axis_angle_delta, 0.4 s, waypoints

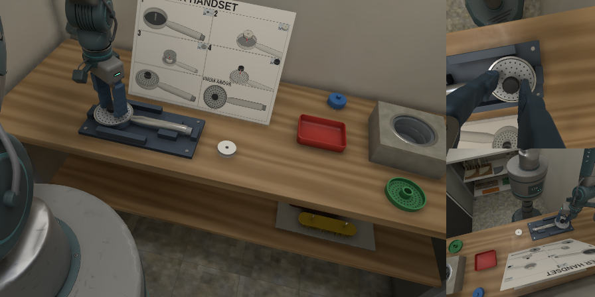R 530 11 57, 2 3 -100, 63 78 4, 41. Base. Camera -133 -234 642, 67 -7 -74, -1 -100 9

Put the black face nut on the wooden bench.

position: 0.8 -1.6 0.0; rotation: 0.00 -0.01 -1.00 55.3
base: 0.1 -0.1 0.0
